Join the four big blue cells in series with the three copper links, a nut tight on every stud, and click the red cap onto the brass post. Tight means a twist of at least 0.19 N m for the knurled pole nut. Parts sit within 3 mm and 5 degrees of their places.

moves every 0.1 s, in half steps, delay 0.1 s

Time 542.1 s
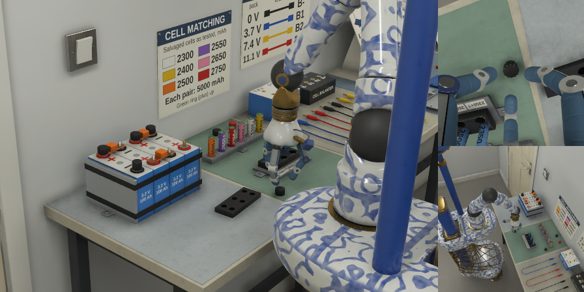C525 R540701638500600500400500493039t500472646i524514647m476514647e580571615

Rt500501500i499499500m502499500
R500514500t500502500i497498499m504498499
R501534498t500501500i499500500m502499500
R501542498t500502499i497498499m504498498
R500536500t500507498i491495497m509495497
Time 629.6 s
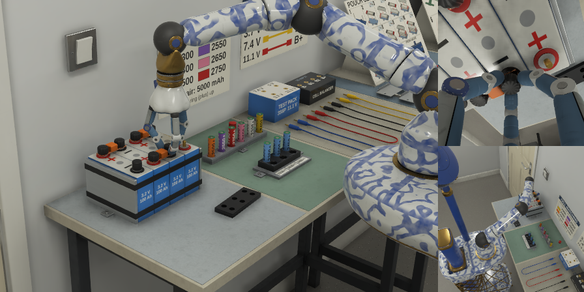C525 R474679629499600498599501485021t500481646i516509646m483510646e551607656

hold
hold
Rt500499500
R500488500501500498500t500499500i501501500
R500470500504500498500t500499500i502501500
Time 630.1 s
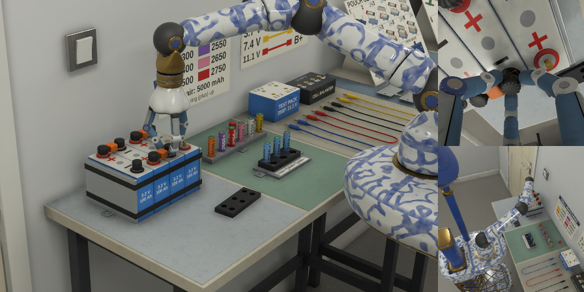C525 R474679629499600498599501485025t500479646i517510646m482511646e551607655

R500466500t500505500i496498500m504497500
R502478501t500510500i492495500m509495500
R500490500500484500500t500503499i497498499m504498499
R500496500500454500500t500501500i500499500m501500500e496512507
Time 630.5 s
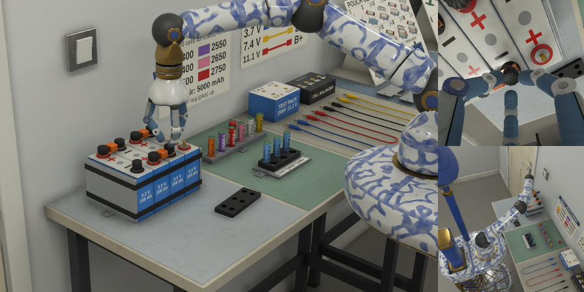C525 R474674629500600500599500485018t500484647i515509646m485509647e551605654

R501500498500450500500t500503500i497498500m503498500
R502500501500474500500t500504501i497499501
R500500500t500504500i496498500
Rt500503499i496498498m504497498
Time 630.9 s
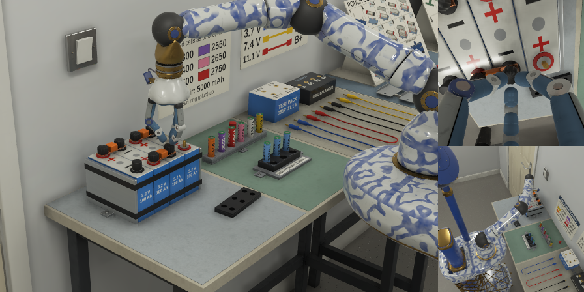C525 R474674629500600500599500513009t500488647i511507647m489506647e551607655

Rt500508496i490494494m510494494
R500506500500500500500t500501499i498499499m502499499
R500518500t500503498i496498498m504498498
R500520500500524500500t500501500i499500500m501500500
